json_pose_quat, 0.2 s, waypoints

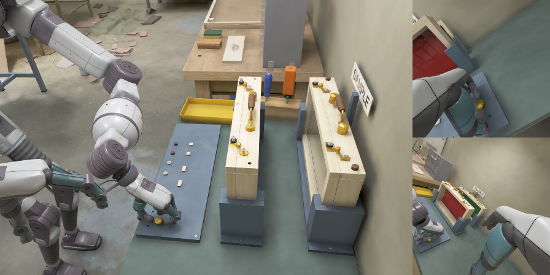R 620 -516 346, 25 15 -96, 84 46 29, 119, tips 21 -14 152, 30 130 154, 6 130 155. L 675 -265 4, 0 0 -100, -100 0 0, 17, tips 24 -32 133, 26 -85 135, 9 -55 93. Base. Camera 952 -829 783, -16 77 -62, 99 15 -6
{"right": {"position": [0.620, -0.516, 0.346], "rotation": [0.071, 0.502, 0.852, 0.130], "gripper": 0.119, "thumb": [0.021, -0.014, 0.152], "index": [0.030, 0.130, 0.154], "middle": [0.006, 0.130, 0.155]}, "left": {"position": [0.675, -0.265, 0.004], "rotation": [0.002, 0.708, -0.706, -0.002], "gripper": 0.017, "thumb": [0.024, -0.032, 0.133], "index": [0.026, -0.085, 0.135], "middle": [0.009, -0.055, 0.093]}, "base": [0.000, 0.000, 0.000]}

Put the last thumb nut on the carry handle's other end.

{"right": {"position": [0.620, -0.516, 0.347]}, "left": {"position": [0.675, -0.265, 0.001], "rotation": [0.002, 0.708, -0.706, 0.000]}}
